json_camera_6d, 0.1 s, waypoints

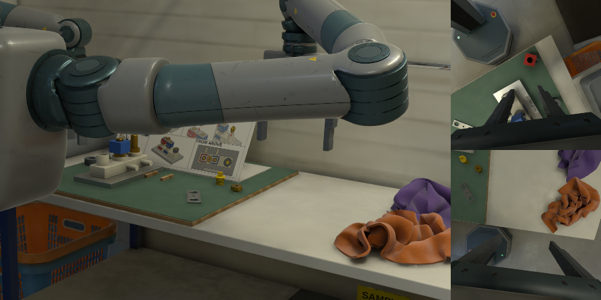R 132 -22 1327, -4 97 23, 86 15 -49, 128. L -375 -32 1737, -3 97 23, -62 -20 76, 62. Base. Camera 495, 4 -97 -23
{"right": {"position": [0.132, -0.022, 1.327], "rotation": [0.507, -0.176, 0.844, 0.861, 0.147, -0.486], "gripper": 0.128}, "left": {"position": [-0.375, -0.032, 1.737], "rotation": [-0.783, 0.121, -0.609, -0.621, -0.204, 0.757], "gripper": 0.062}, "base": [0.000, 0.000, 0.000]}

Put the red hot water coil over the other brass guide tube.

{"right": {"position": [0.132, -0.021, 1.328], "rotation": [0.507, -0.176, 0.844, 0.861, 0.145, -0.487], "gripper": 0.128}, "left": {"position": [-0.454, 0.017, 1.720], "rotation": [-0.941, 0.039, -0.336, -0.336, -0.224, 0.915], "gripper": 0.062}, "base": [0.000, 0.000, 0.000]}
